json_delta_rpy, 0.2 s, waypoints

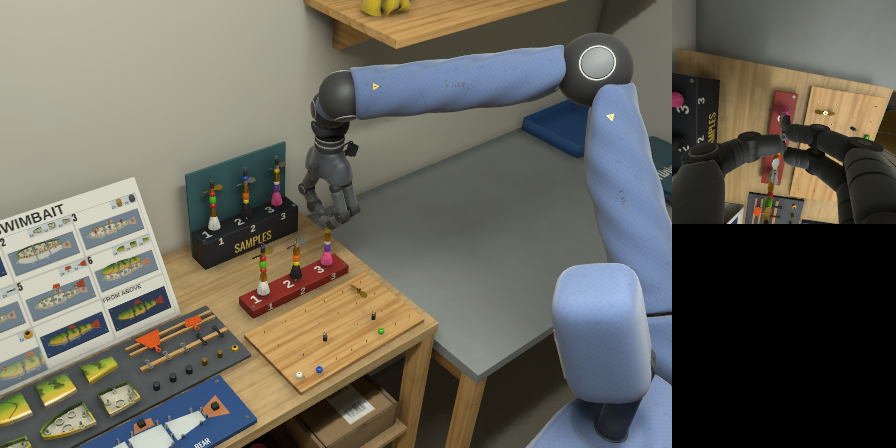R 797 -62 1041, 0 -1 -100, -98 -18 0, 1, tips 0 -13 158, 15 11 160, -15 10 160. Base. Camera -211 671 1937, 65 -49 -59, -57 -82 5

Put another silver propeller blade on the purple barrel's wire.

{"arm": {"position": {"x": -0.8, "y": 0.4, "z": -4.2}, "rotation": {"roll": 0.0, "pitch": 0.0, "yaw": -0.1}, "grip": 0.00, "thumb": {"thumb_x": 0.0, "thumb_y": 2.7, "thumb_z": -1.3}, "index": {"index_x": 0.0, "index_y": -2.8, "index_z": -1.7}, "middle": {"middle_x": 0.0, "middle_y": -0.3, "middle_z": -1.2}}, "base": {"forward": 0.0, "left": 0.1, "turn_left": 0.0}}
